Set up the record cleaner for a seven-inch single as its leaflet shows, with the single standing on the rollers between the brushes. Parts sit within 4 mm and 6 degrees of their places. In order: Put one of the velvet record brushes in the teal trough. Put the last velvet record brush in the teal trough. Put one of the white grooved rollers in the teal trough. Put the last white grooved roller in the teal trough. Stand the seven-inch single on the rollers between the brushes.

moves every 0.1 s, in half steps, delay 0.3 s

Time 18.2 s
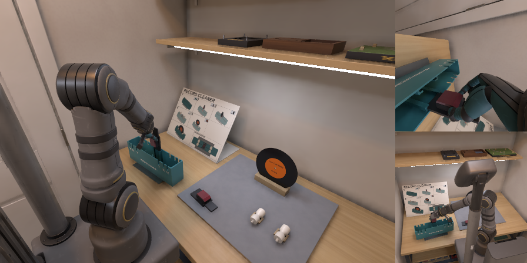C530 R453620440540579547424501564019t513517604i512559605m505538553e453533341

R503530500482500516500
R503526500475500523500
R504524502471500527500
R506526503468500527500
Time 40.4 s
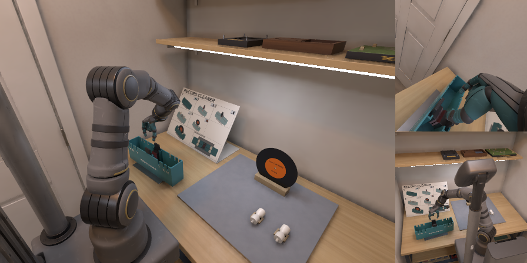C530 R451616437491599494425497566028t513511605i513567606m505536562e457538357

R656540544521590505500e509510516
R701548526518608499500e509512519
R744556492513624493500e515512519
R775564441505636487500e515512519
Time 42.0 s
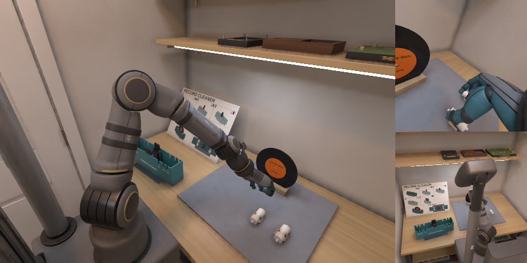C530 R558634372522594525576499435029t513511605i513567606m505536562e466542362

hold
hold
hold
hold
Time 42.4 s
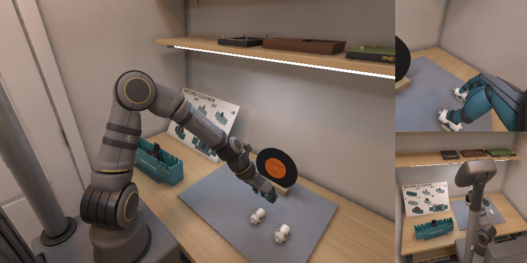C530 R558634369525594523568500427029t513511605i513567606m505536562e466542362

R500500500
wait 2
R501522501
R501546501
R501572504
R501584504
R501582501
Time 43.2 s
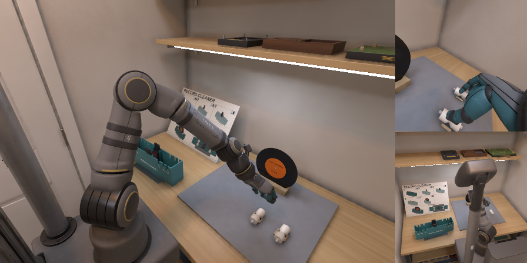C530 R558635369525594523568500427029t513511605i513567606m505536562e466543363

R501572501
R501554501
R503540503
hold
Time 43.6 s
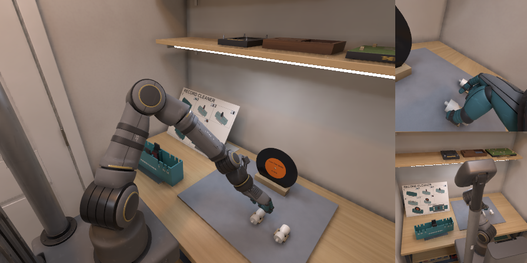C530 R558649369525594523568500427029t513511605i513567606m505536562e470551373

R503510500
hold
hold
hold
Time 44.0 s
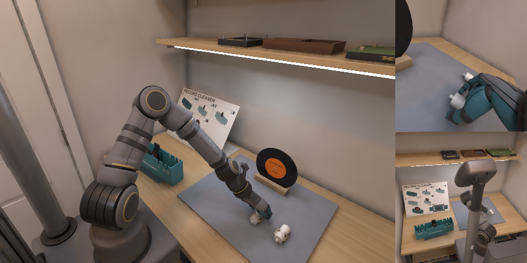C530 R558655370525594523568500427029t513511605i513567606m505536562e471557378

Rt500505500i500495500
hold
Rt500505500i500495500
Rt500505500i500494500
Rt500504500i500494500
Rt500504500i500494500
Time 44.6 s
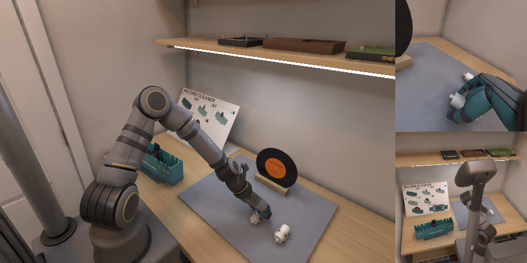C530 R558655370525594523568500427024t513514605i513564606m505536562e472557378

Rt500505500i500494500
Rt500505500i500494500
Rt500503499i500496499
Rt501508498i501491497m500500499
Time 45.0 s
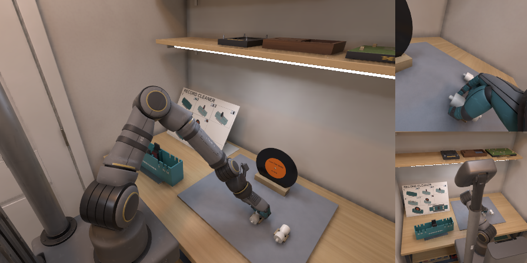C530 R558655370525594523568500427016t513519605i513558606m505536562e472557378

Rt501513496i502487495m500500497
Rt501515496i502487495
Rt501515496i502487496m500500497
Rm500500497
